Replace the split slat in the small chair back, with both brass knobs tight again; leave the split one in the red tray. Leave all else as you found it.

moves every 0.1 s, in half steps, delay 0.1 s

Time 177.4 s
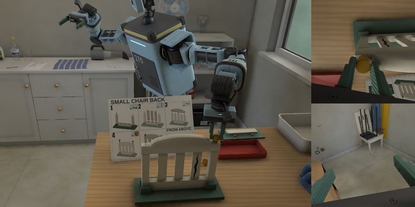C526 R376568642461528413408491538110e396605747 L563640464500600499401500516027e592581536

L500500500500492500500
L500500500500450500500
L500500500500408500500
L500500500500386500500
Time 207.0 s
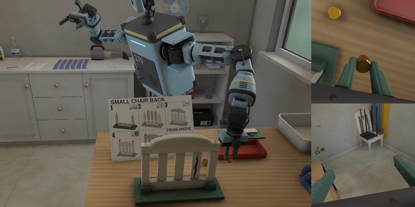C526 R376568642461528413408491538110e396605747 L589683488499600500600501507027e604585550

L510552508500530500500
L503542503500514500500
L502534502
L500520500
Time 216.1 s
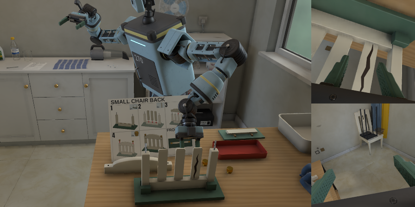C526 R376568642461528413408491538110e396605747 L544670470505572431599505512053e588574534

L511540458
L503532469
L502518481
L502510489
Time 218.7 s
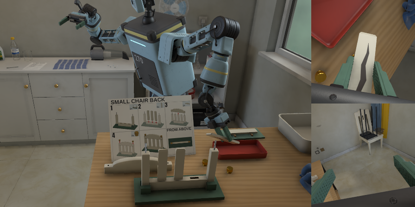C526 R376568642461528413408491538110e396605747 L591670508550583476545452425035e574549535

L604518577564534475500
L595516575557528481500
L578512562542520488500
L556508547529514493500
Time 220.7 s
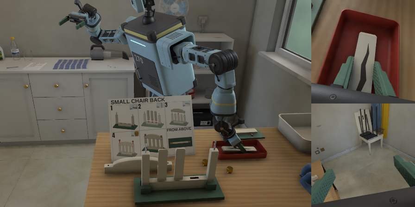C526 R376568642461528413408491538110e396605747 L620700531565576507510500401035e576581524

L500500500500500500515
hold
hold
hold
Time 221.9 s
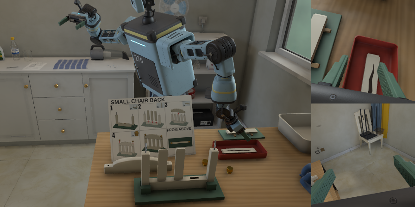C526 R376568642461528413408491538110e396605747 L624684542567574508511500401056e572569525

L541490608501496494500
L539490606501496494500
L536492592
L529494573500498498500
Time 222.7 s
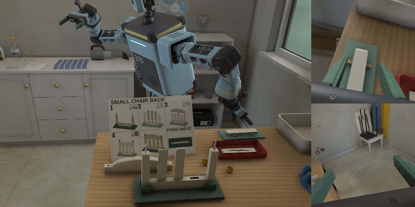C526 R376568642461528413408491538110e396605747 L636682573570571510515500401056e580579527

hold
L500516500
L496542501
L494562501502500500500
L496568501
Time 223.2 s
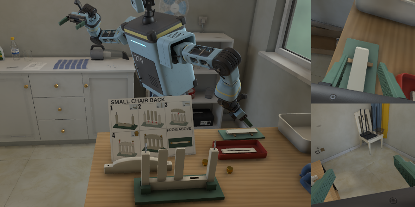C526 R376568642461528413408491538110e396605747 L636686574570571510515500401056e581583527

L498558500
L498538500
L498524500
L500512500
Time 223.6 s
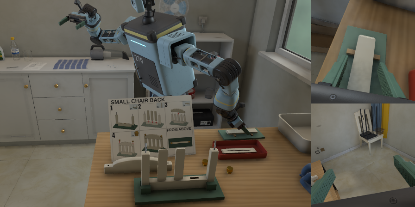C526 R376568642461528413408491538110e396605747 L635698574570571511515501401056e583594528

L500506500500500500466
hold
hold
hold
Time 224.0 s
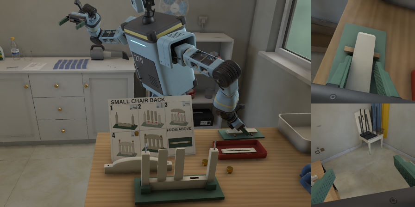C526 R376568642461528413408491538110e396605747 L635699574570571511515500401036e583596528

hold
L500502502
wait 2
L500480502
L497458497498498500500
L484448475492496500500
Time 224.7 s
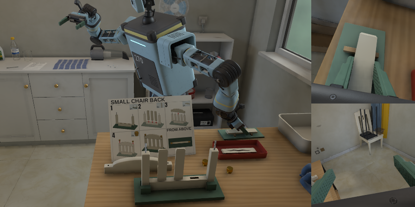C526 R376568642461528413408491538110e396605747 L635698574570571511515500401035e583594528

L466452450484494504500
L450458423475490506500e486414503
L437466406467488508500e491414512
L430472401461484511500
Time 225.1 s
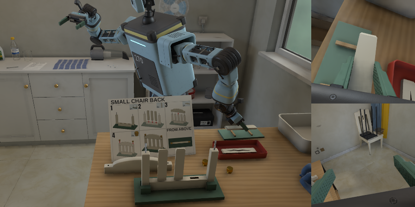C526 R376568642461528413408491538110e396605747 L628688564568573506520489403035e580578527

L428476400458482514500
L425478398455480517500
L423480397451478519500
L419482399448476524500
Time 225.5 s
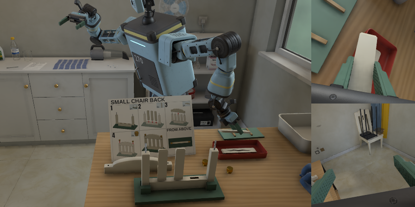C526 R376568642461528413408491538110e396605747 L613682542561579491535463414035e578563531

L418482402449476526500
L414482403448472532500
L412482403449470536500
L409484406450472540500
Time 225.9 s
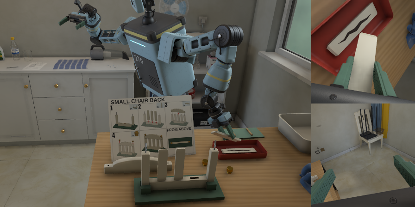C526 R376568642461528413408491538110e396605747 L595678520549582470559444442035e581556537

L407484408452472542500
L406482411453472546500
L404482413458472549500
L402482414462474550500
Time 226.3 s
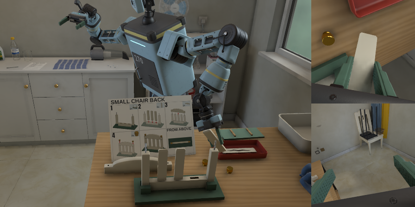C526 R376568642461528413408491538110e396605747 L574673500532580450585453478035e588559540

L405482415466476549500
L409482414471480546500
L415484415477484542500
L443490423484488530500
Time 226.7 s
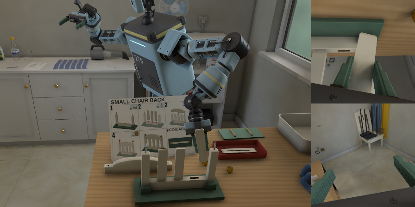C526 R376568642461528413408491538110e396605747 L554669481514574434599485504035e591569539

L474498432491494516500
L494504440
L504504448498500500500
L505502468
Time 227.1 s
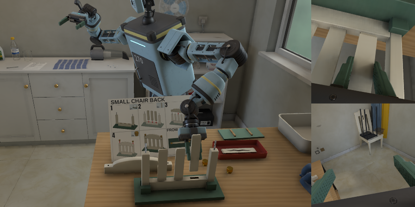C526 R376568642461528413408491538110e396605747 L546668466507571429599500510035e589576535

hold
hold
hold
hold
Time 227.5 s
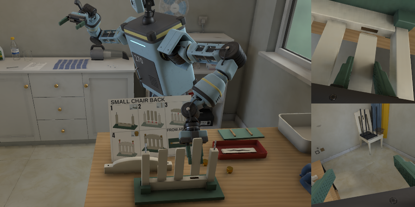C526 R376568642461528413408491538110e396605747 L546669461507570429599500510035e588577533

hold
L502506500
L502512498
L500516498
L500516498
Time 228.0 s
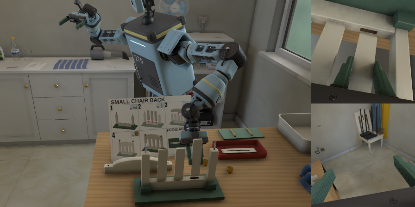C526 R376568642461528413408491538110e396605747 L546670461507570429599500510035e588578533

L500516500
L500518500
L500520500
L502522500
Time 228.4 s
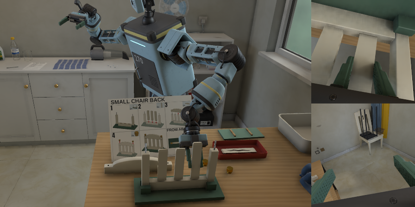C526 R376568642461528413408491538110e396605747 L546674461507570429599500510035e587580532

L500526500
L500524500
L500516500
hold
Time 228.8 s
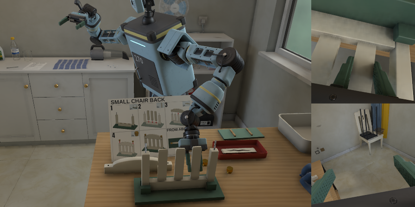C526 R376568642461528413408491538110e396605747 L546679461507570429599500511035e585583530

hold
hold
L500504500500500500517
hold
hold
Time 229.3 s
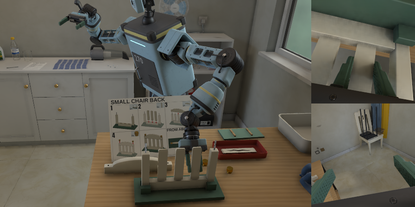C526 R376568642461528413408491538110e396605747 L546679461508570429599500511037e585583530

hold
L498490511
L498472527
L480462539502496508504
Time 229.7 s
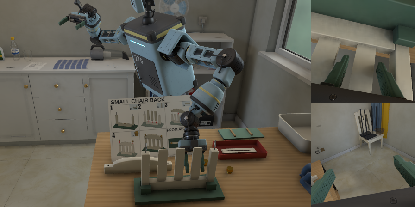C526 R376568642461528413408491538110e396605747 L546679462507570429599500511052e585583530

L453466544507490523500e516486517
L423478540516478542500
L395490536526464558500
L380498534532456567500
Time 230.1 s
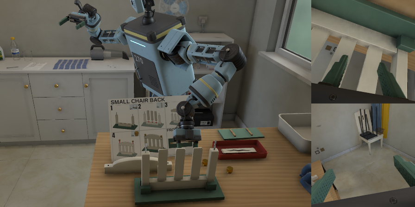C526 R376568642461528413408491538110e395605747 L537672471501575433597516520056e588579533

L382500529536452568500
L389500527541450564500
L393500527547448561500
L393500527550446556500
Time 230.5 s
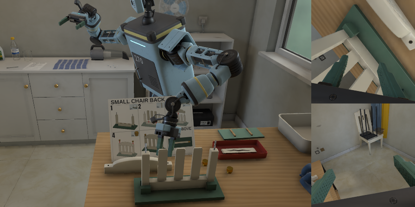C526 R376568642461528413408491538110e395605747 L512671478481586453566547559056e584585529

L389500527555446551500
L385500526557448544500
L381500525560448538500
L390498523552456529500
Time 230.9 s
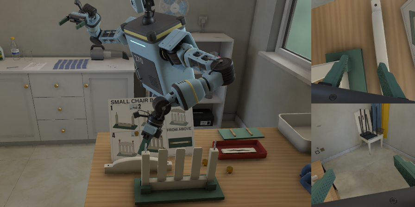C526 R376568642461528413408491538110e395605747 L487671483461589477517531593056e576593523

L412498518539468520500
L443498513525480511500
L477500505
L496500501
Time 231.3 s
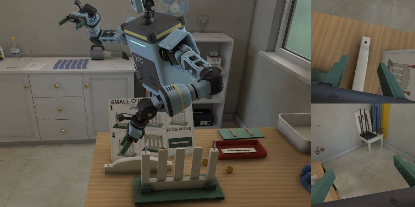C526 R376568642461528413408491538110e395605747 L468670487451587494489501599056e565601518

hold
hold
hold
L517516502
L536532506500500502500
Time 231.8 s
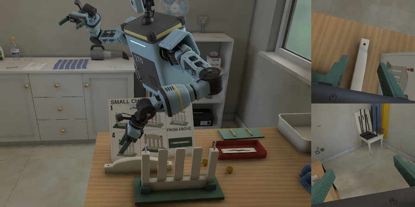C526 R376568642461528413408491538110e395605747 L468670487451587494489501599056e564601518

L553546506
L559554507
L551558507
L532556505
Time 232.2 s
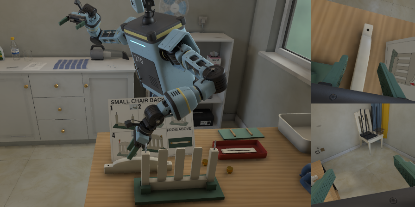C526 R376568642461528413408491538110e395605747 L478680489450586494489500599056e570599520

L516552500
L508548500
L504538501
L502528502
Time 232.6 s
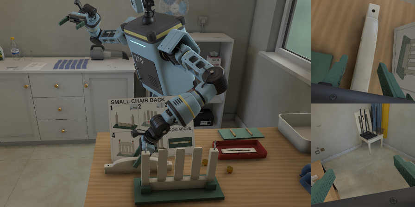C526 R376568642461528413408491538110e395605747 L482691489450586494489500599056e569602520

L500516500
L498508500502500500460
L500504500500500500460
L500500500500500500460
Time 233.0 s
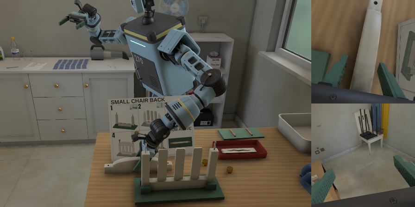C526 R376568642461528413408491538110e395605747 L483695489450586494489500599055e568604520

L500500500500500500472
hold
hold
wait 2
L502476500
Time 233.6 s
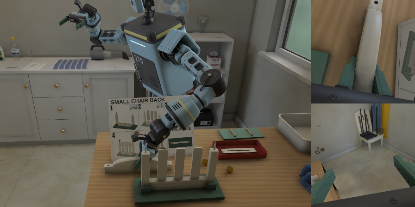C526 R376568642461528413408491538110e395605747 L483696489450586494489500599026e568604520

L503452497
L514430489
L528414479
L540402470
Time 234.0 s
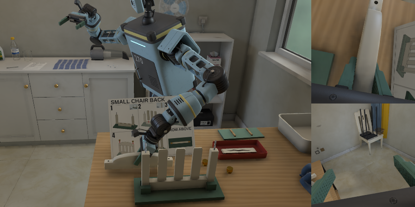C526 R376568642461528413408491538110e395605747 L484687488450586494489500599026e571600521

L547398465
L549396462e543460525
L551396462
L551396462
